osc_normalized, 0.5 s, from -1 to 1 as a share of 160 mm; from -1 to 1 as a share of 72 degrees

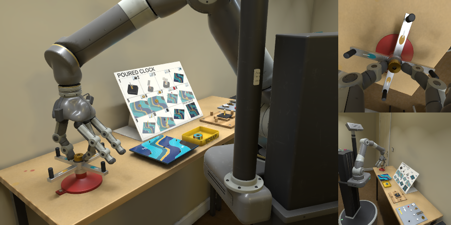R 217 534 957, 0 0 -100, -56 -83 0, 28, tips 0 -27 177, 30 124 157, 0 24 177, -30 125 157. Base. Camera -595 473 1315, 92 -24 -30, -26 -97 -2

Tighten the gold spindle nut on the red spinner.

[0.000, -0.002, -0.001, -0.001, -0.001, 0.657, 0.44, 0.000, -0.032, -0.008, 0.000, 0.000, 0.000, 0.000, 0.042, 0.007, 0.000, 0.000, 0.000, 0.000, 0.000, 0.000]
